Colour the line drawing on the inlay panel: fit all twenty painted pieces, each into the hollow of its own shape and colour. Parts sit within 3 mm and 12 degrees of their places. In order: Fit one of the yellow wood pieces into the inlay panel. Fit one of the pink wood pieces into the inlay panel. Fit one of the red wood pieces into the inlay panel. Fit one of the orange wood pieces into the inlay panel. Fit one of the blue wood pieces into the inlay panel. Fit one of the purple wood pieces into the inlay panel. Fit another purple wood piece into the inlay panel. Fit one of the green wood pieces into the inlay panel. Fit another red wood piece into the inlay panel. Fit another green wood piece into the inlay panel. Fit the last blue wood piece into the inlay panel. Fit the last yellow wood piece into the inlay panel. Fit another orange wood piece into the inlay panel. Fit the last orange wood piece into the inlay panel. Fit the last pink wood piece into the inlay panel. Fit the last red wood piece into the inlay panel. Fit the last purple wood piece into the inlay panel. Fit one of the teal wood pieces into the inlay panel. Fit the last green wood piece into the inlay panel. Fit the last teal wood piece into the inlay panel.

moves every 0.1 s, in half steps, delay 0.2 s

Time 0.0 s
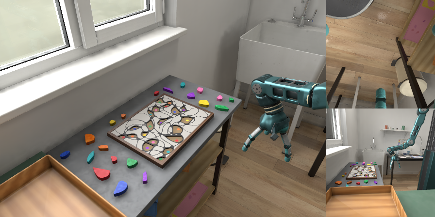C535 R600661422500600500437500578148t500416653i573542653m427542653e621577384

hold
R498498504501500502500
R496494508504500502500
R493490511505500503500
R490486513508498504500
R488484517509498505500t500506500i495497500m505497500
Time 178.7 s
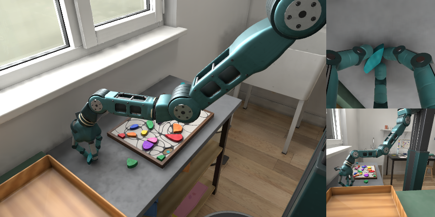C535 R437661412500600500600500501019t500478652i511506652m483510653e519595398

Ri495497500
Ri499499500m501499500
Rt500503499i496498497m505497498
hold
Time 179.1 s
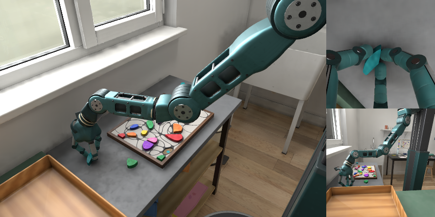C535 R437661412500600500600500501016t500478652i507504653m483510653e519595398

Rt500504499
Ri499499499
Rt500504499i499499500
hold
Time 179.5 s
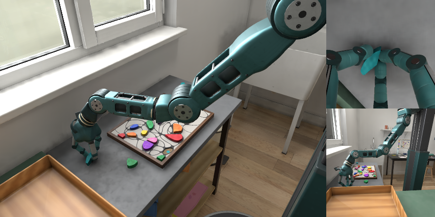C535 R437661412500600500600500501012t500479652i505503651m486508652e519595398

Rm501499500
Rt500503499
Rt500501500i500500499m501500500
Rt500499500i501500500m500500499
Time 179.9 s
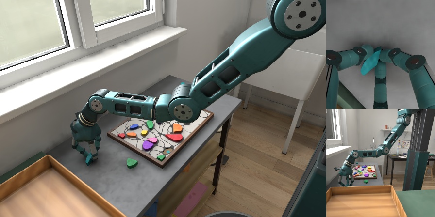C535 R437661412500600500600500501013t500479653i505503652m486508652e519595398

Rt500499500i501501500m499501500
Rt500498500i502501500m498501500
Rt500498500i503502500m497502500
Rt500497500i503502500m497502500
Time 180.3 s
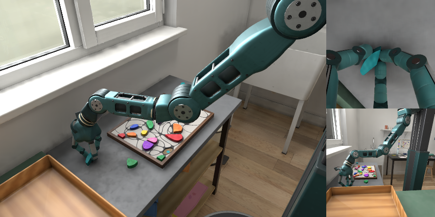C535 R437661412500600500600500501015t500477653i506504652m485508652e519595398

Rt500499499i508504500
Rt500501500i510506501m498501501
Rt500503500i509505501
hold
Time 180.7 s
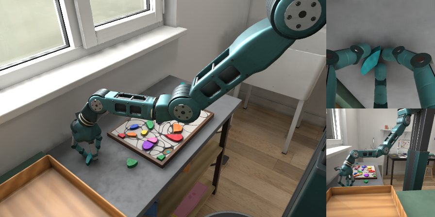C535 R437661412500600500600500501022t500475652i511507651m482510652e519595398

hold
Rm499500500
hold
hold
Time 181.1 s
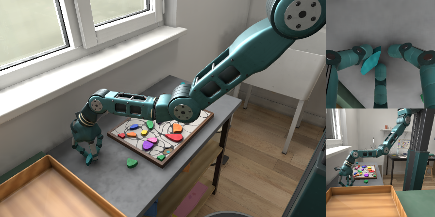C535 R437661412500600500600500501027t500478653i518511652m481511653e519595398

R500480500
R500458500
R498448494500492500500
R495456491500486500500t500499500i502501500m499501500
R493488491500486500500
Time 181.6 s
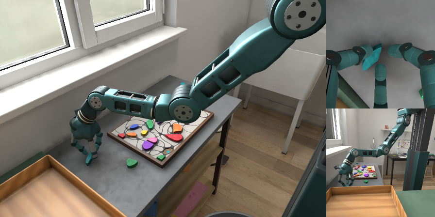C535 R437656412500600500600500501027t500478653i519511652m481511653e519596398

R495520494499492498500
R499524496499496498500
R500510500
hold
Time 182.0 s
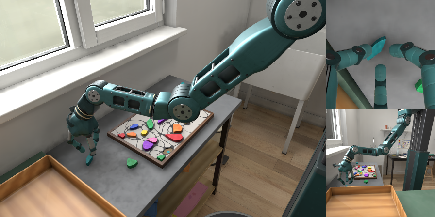C535 R436653410500600500600500510030t500477653i520512652m480512653e518595398

hold
R500510500
R499522498
R499526498
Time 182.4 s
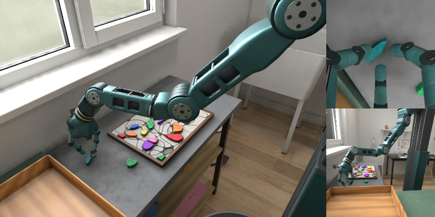C535 R436655410500600500599500510030t500477653i520512652m480512653e518595398

R499522498t500502500i498499500m502499500
R500514500t500504499i496498499m504498499
R500508500t500502500i498499500m502499500
hold
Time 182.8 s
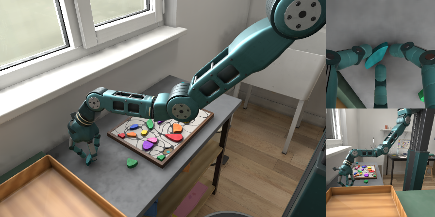C535 R436659410500600500599500510030t500477653i520512652m480512653e518594398

hold
Rt500503500i498499500m502499500
Rt500505500i496498500m504497500
Rt500505500
Rt500500499i498499500m501500500
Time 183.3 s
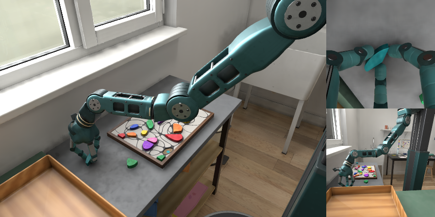C535 R436660410500600500599500510023t500481653i518510652m483510653e517594398

Rt500504498i496498498m505497498
Rm505497497
Rt500505498
hold
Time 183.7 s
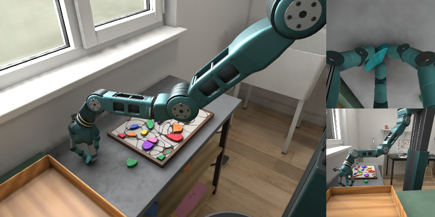C535 R436660410500600500599500510020t500482653i516509652m484509653e518594398

hold
R501476502
R505452506
R522446528500494500500
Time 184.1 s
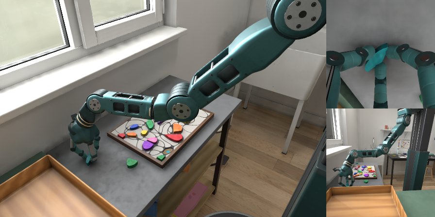C535 R436660410500600500599500510019t500482653i515509652m485509652e518594398

R542456553500486500500
R557472572500482500500
R563484580500480500500
R566494580499480498500i498498499m503497498
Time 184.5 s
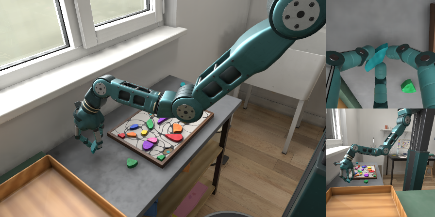C535 R442650418499600500599501517019t500482653i515509652m485509652e522597400

R566498580499480498500i498498499m503497498
R565500582499480498500i498498499m503497498
R565502582500482500500i498498499m503497498
R566502580502482499500i498498499m503496499
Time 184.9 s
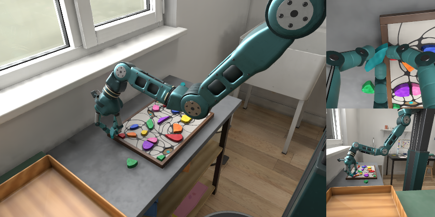C535 R456649435499600500595501531019t500482653i515509652m484509652e529600408

R566502580500482497500i498498499m503496499
R565500582499484498500i499498499m503496499
R566500583500484500500i499498499m503496498
R565502582500484500500i499498499m503496498
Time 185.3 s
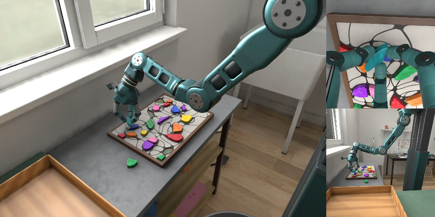C535 R470649452500600500590500543019t500482653i515509652m484509652e535600416

R561504577502484499500i500498500m503496498
R551508564502486499500i500498500m503496498
R543514551499488498500i500498500m503496498
R529516536499492498500i500498499m503496498
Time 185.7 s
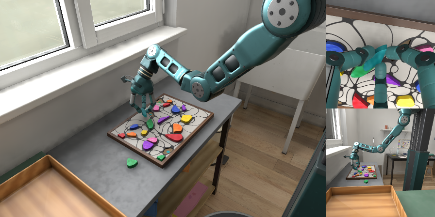C535 R483650469499600500585501553019t500482653i515508652m485509652e538597426

R517516522i500498499m502496498
R507510509502498499500i500498500m502496499
Rt500505498i500498500m503496498
Ri500498500m503496498
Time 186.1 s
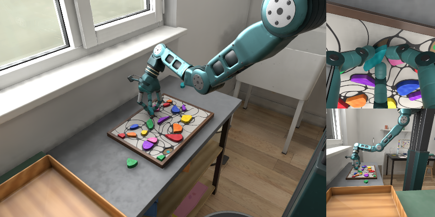C535 R488653476500600499582501558019t500482653i515508651m485509652e540594432

Ri500498500m503496498
R500500500i500498500m503496499
R500502503500498500500i500498500m503496499
R498502504500496500500i500498499m503496498
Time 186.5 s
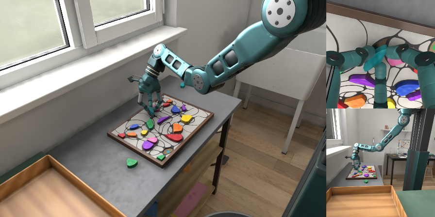C535 R488653476500600500582500558019t500482653i515508652m485509652e540594432

R498502504500496500500i500498499m503496498
R498504501i500498500m503496498
R498508501i500498500m503496498
R500510500i500498500m503496498
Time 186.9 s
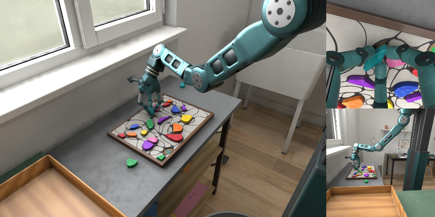C535 R488654476500600499580500560019t500482653i515508652m485509652e539593433

R500510500i500498499m503496498
R502510499i500498499m503496498
R500508500i500498500m503496498
R500506500i500498500m503496498
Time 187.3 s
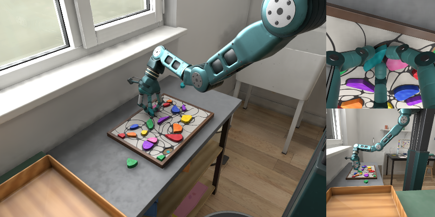C535 R488656476500600499580500560019t500482653i515508652m485509652e539593433

Ri500498500m503496498
Ri500498499m503496498
R499500498i500498499m503496498
Ri500498500m503496498
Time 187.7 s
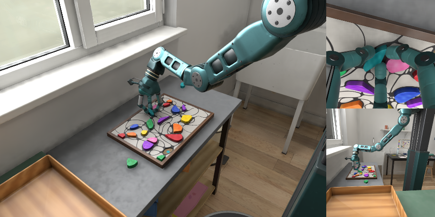C535 R488657476500600500580500560019t500482653i515508652m485509652e539592433

Ri500498500m503496498
Ri500498500m503496498
Rt500503499i500499500m501498499
Rt500501500m500500501
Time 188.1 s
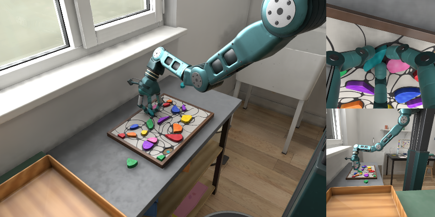C535 R488657476500600500580500560019t500482653i515508652m485509652e539593433

Rt500499500i501501500m499500500
Rt500498500i502501500m499501500
Rt500497500i503502500m498501500
Ri502501500m498501500
hold
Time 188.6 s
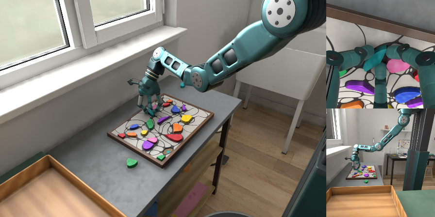C535 R488657476500600500580500560022t500480653i516509652m483510652e539593433

hold
hold
Ri501500500
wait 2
R500476497
R499456486500504500500
R492462451500512500500
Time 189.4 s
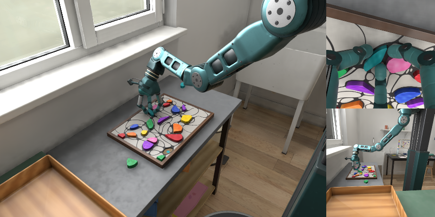C535 R488657476500600500580500560026t500478653i518510652m482511653e539593433

R483482414500520500500t500498500i502501501m498501500
R478494392500524500500t500495500i505503501m495503500
R477496388500524500500
R479498389500524500500
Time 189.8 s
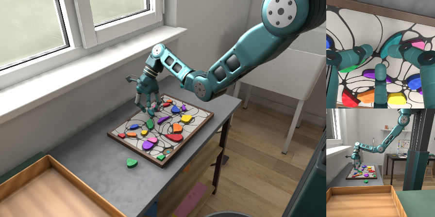C535 R486650467500600500585500553027t500478653i518511652m481511653e541599424

R479500389500522500500
R479502389498520501500
R479502389497520500500
R479500389499518498500
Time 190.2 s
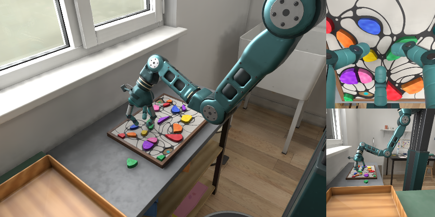C535 R482649443500600500593500538037t500473653i523513653m477513653e546608407

R479500389500518500500
R480506394498516501500
R483514404498514501500
R487524426500512500500
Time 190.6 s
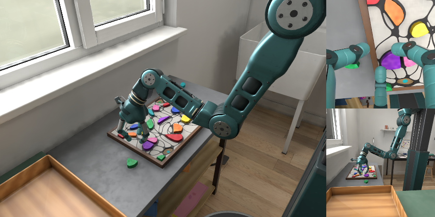C535 R477649420500600500597500525037t500473653i523513653m477513653e551611396

R490528449500508500500
R495520474
hold
hold
